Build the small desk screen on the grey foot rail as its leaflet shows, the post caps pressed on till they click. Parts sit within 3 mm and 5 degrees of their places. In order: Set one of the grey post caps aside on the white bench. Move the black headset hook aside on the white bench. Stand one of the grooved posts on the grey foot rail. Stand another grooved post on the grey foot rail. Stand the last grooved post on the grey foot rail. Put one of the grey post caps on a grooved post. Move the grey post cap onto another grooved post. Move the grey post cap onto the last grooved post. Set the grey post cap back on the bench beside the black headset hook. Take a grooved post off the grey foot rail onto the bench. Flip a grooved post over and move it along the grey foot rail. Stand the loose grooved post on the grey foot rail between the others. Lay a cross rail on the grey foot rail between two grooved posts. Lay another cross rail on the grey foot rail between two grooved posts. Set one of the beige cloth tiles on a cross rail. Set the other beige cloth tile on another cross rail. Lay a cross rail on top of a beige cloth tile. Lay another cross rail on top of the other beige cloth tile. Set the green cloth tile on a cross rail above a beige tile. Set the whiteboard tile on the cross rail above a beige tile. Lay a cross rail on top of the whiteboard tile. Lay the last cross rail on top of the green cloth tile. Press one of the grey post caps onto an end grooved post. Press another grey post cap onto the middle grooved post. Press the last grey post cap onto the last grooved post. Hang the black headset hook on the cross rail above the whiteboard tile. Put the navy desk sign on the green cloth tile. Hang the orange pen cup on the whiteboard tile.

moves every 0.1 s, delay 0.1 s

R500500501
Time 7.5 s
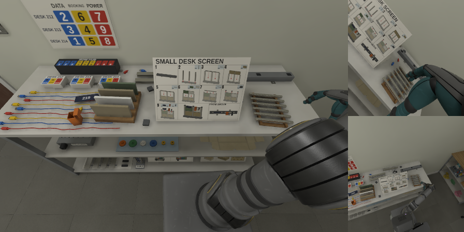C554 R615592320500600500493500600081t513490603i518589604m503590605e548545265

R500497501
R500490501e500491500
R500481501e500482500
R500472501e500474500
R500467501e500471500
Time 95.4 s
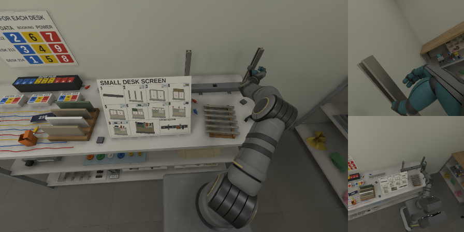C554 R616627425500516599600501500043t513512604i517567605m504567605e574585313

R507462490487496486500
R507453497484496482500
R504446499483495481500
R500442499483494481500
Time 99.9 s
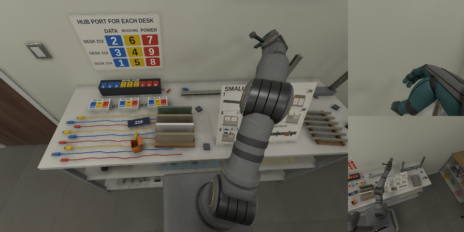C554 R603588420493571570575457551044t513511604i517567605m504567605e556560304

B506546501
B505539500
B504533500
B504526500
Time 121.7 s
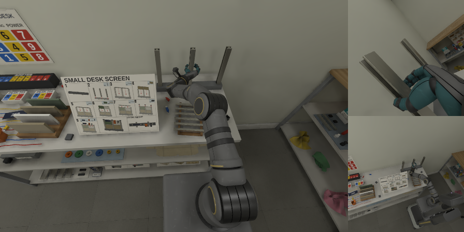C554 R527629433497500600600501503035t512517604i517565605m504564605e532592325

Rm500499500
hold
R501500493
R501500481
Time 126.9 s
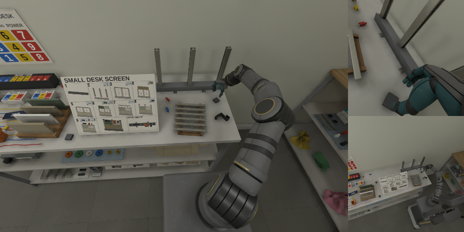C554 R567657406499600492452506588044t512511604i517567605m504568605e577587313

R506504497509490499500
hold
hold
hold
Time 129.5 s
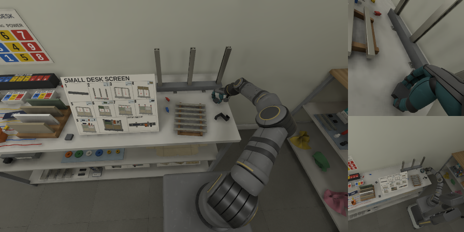C554 R568670405500600500445500583030t512517604i518559605m504559605e581594313

Rt501511498i499494499m500500499
Rt501509498i500495499
Ri500494499m500497499
Rt500507499
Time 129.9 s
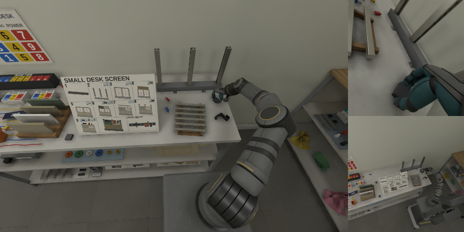C554 R568670405500600500445500583027t513520604i518559605m504560605e581594313

hold
hold
R500488500
R501476500
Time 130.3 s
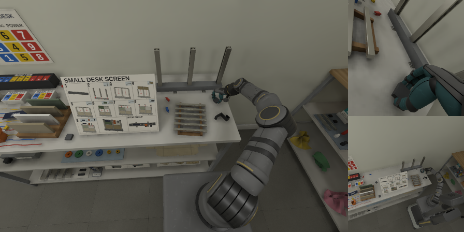C554 R568670405500600500445500583027t512519604i518558605m503559605e581594313

R504465497501501500500
R508460493503503501500
R515456486506508502500
R522452479509512503500
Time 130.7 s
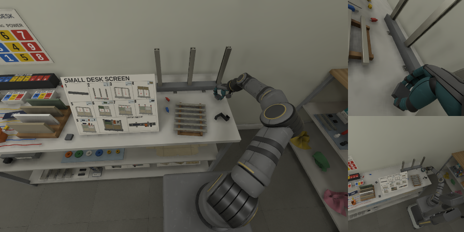C554 R570659404499600502447498585027t512519604i518558605m503559605e582587308

R523450478512515503500
R520451480513515503500
R512456487512514503500
R506464493510512503500
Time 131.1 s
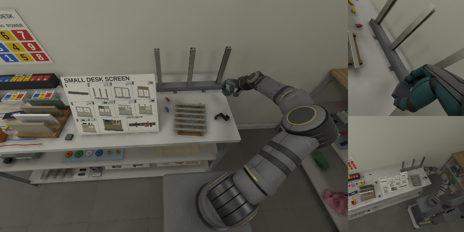C554 R576644398498599516461484591027t512519604i518558605m503559605e585574295

R501476497507508503500
hold
hold
hold
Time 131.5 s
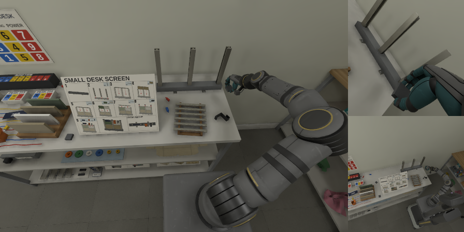C554 R577638398496597522468478592027t512519604i518558605m503559605e585571291

hold
hold
hold
R500500501
hold
hold
R500500501
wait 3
B503497500
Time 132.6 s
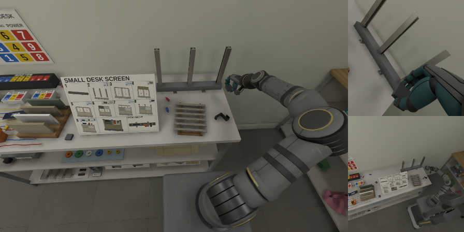C554 R577638398496597522468478592027t512519604i518558605m503559605e585571291

B510489500
B521479500
B531469500
B538462500
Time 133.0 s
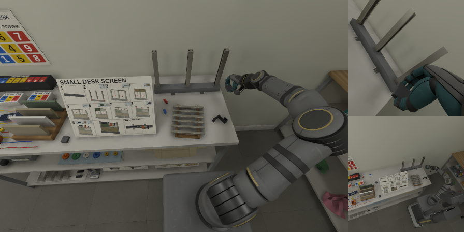C554 R577637398497597522468478592027t512519604i518558605m503559605e586571292

B542458499
B541459499
B536463500
B528471500
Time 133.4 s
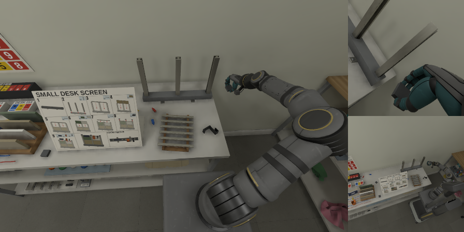C554 R576638398496597522468478592027t512519604i518558605m503559605e585571290

B518482500
hold
hold
hold
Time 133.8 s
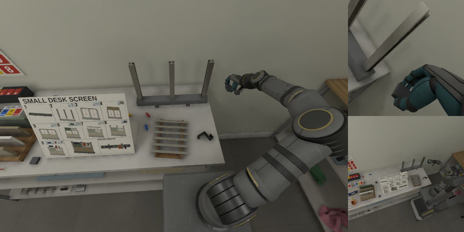C554 R577638398496597522468478592027t512519604i518558605m503559605e585571291

hold
hold
hold
R497491502503503501500
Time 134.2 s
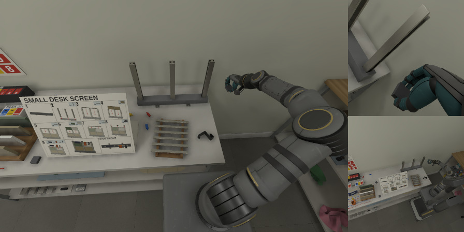C554 R577638398496597522468478592027t512519604i518558605m503559605e585571291

R493482505506506501500
R484472511509510503500
R474467516511512504500
R465465518513513505500
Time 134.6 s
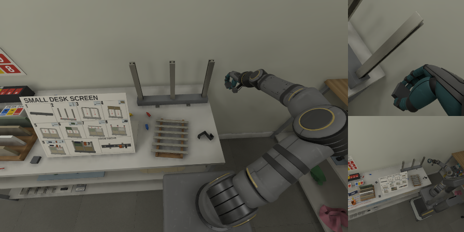C554 R574632400496596528475472593027t512519604i518558605m503559605e583568290

R461466517513514505500
R464470513512512504500
R471475508510511503500
R482484504507507502500
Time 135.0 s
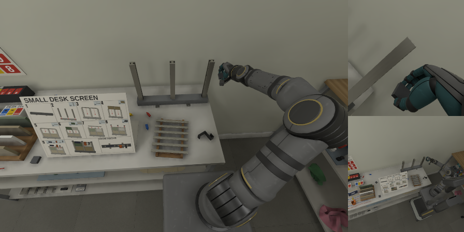C554 R563622405496591541489459591027t512519604i518558605m503559605e574561291

R491491502
hold
hold
hold
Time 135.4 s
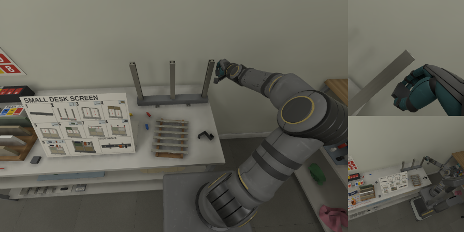C554 R560619406497589545494455589027t512519604i518558605m503559605e569558290

R499493501495500499500
R498486502489501498500
R497474503483501498500
R496465504480501497500
R496459503477502497500
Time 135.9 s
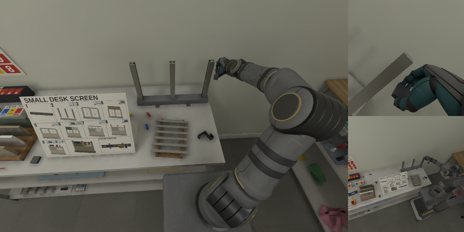C554 R559617407499593537494463593027t512519604i518558605m503559605e562555292

R496457503476502496500
R496458503475503495500
R495461503475503495500
R487469503479503495500
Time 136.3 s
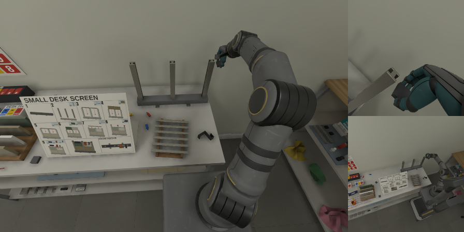C554 R558603407503599510494490599027t512519605i518558605m503559605e553557300

R477477504484502496500
R469487505490501496500
R467495505493501496500t500509498i499494499m501498500
R473502505494500493500
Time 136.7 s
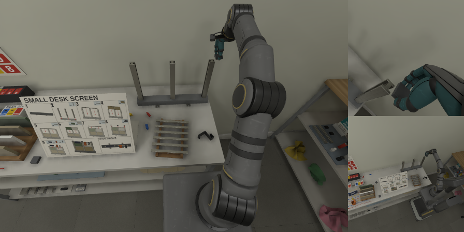C554 R551596408508599493496507600027t512519605i518558605m503559605e548564309

R482507504493500490500
R490509503493500489500
R495508502495500491500
R498507501497500494500
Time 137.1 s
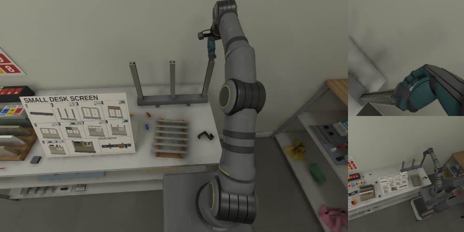C554 R546598409517598486498514599027t511519604i517558606m504560605e543569314

R501507500
R503506498
R504504497
R504501496500500501500
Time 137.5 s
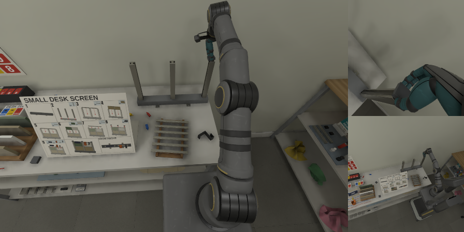C554 R546600409521597485498516599027t511519604i517558606m504560605e543569314

R504501496501500503500
R504500497503500506500
R505501497505500508500
R505500497507500510500
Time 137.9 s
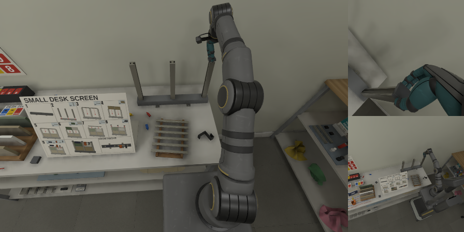C554 R547600408518597486498515599027t511519604i517558606m504560605e545566311

R504501497507500511500
R504501498507500512500
R504501498507500512500
R503501499506500510500t502508498
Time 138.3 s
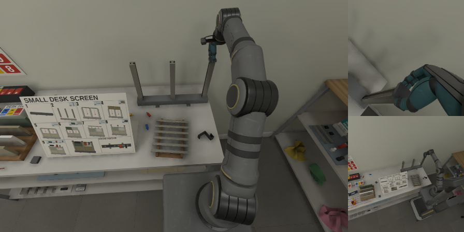C554 R547601407506600493496507600027t511519604i517558606m504560605e548561306

R502501499505500508500
hold
hold
hold
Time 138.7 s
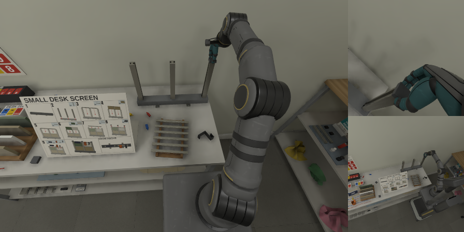C554 R548601407498600498496502600027t512519604i517558606m504559605e550559304

hold
Rt500506499i500495498
Rt500502500i500498500m500499500
Rt500499500i500501500m500501500
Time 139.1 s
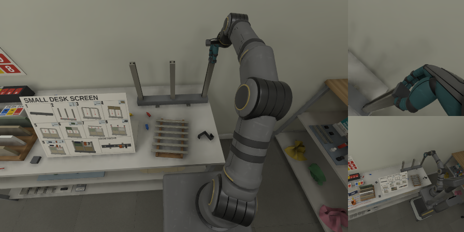C554 R548601407498600499496501600027t512519604i517558605m504559605e550559303

Rt500499500i500502500m500502500
Rt500498500i500502500m500503500
Rt500498500i500503500m500503500
Rt500495500i500507500m500506500
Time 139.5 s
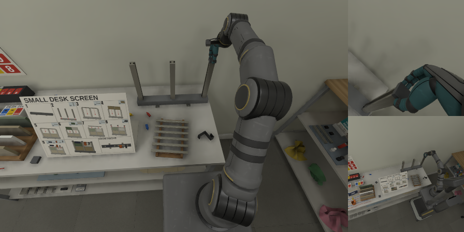C554 R548601407498600499496501600031t512517604i518561606m504562605e550559304

hold
Rt500496500
hold
R502500500
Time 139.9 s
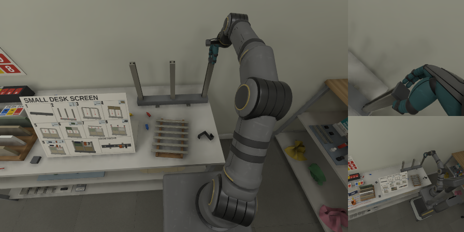C554 R548601407498600499496501600042t512513604i518567606m504567605e550559304

R508500501t501499500
R516500502
R525501503501500500500
R530503502503500500500
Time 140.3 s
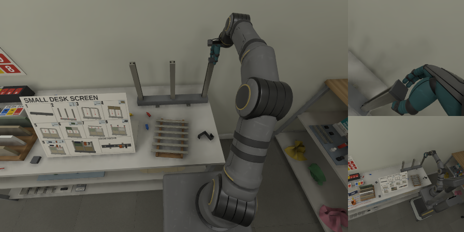C554 R551601407498600499496501600043t513512604i518567606m504567605e551560304

R526510500509500500500
R518519498514499500500
R510525496520499500500
R506530494523499500500
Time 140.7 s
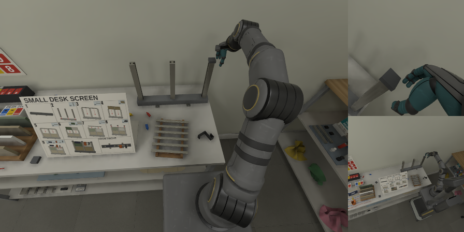C554 R558606408497599511495489599043t513512604i518567606m504567605e554557299

R505533493525500500500
R505534493524500500500
R505530493522500499500
R504523495518500499500
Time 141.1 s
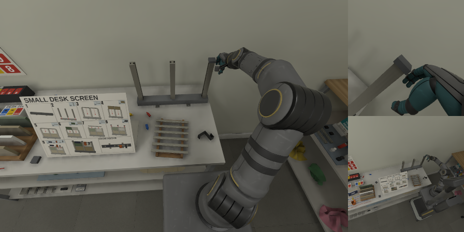C554 R559615407497594533494467594043t513512604i518567606m504567605e558555294

R503513496512500500500
R501505498507500500500
hold
hold
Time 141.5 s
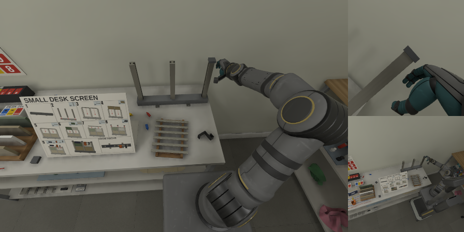C554 R559619406497589545494455589043t513512604i518567606m504567605e570558290

hold
hold
R500495502495500500500
R499489503490500500500
R498480505485500499500
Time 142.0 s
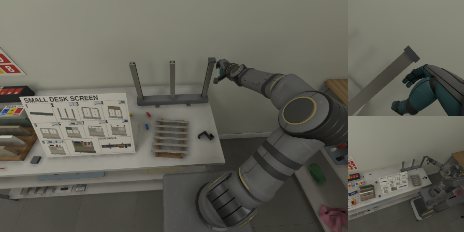C554 R559619406497590543494457590043t513512604i518567606m504567605e567557291

R497471505482500499500
R497466505479500499500
R497464505478501499500
R498467504477501498500
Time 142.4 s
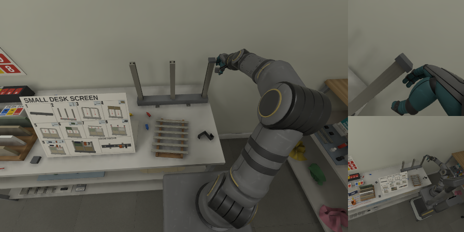C554 R559611407497597525493475596043t513512604i518567606m504567605e555555296

R497471504478501498500
R490478502483501498500
R483485500488501498500
R478491499
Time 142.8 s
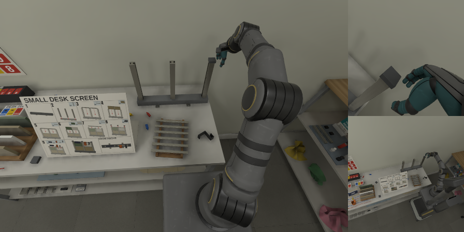C554 R557603408499600506493494600043t513512604i518567606m504567605e552558302

R477496499
R479498499
R482500499
R487500499
